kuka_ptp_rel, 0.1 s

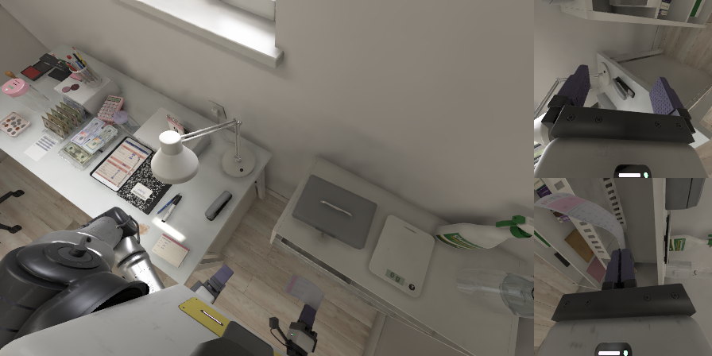R joints -8 42 -93 108 -79 -90 31, 121 -183 859, 94 -5 -34, 33 -14 93, 2. L joints 5 39 -115 129 -66 -97 4, 78 116 934, 81 -16 -57, -56 11 -82, 94. Torso joints 511. Base. Camera 209 27 1634, 32 17 -93, 48 -88 0

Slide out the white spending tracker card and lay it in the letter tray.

R: PTP_REL {A1 1.43, A2 -0.25, A3 1.23, A4 -1.94, A5 1.25, A6 2.11, A7 2.60}
R: GRIP(0.0)
